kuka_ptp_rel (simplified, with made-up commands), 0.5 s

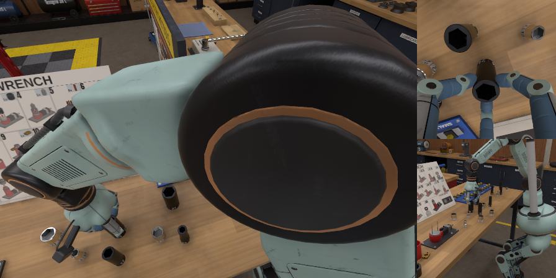R joints -51 17 103 -11 53 22, 286 364 61, 1 0 -100, 81 58 1, 28, tips 0 -23 145, 18 11 145, -19 11 145. Torso joints 179. Base. Camera 52 185 565, 62 -21 -75, -32 -95 0

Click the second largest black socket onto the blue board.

PTP_REL {A1 -0.25, A2 -1.42, A3 -0.85, A4 0.27, A5 2.23, A6 -0.25}
GRIP(13.0)
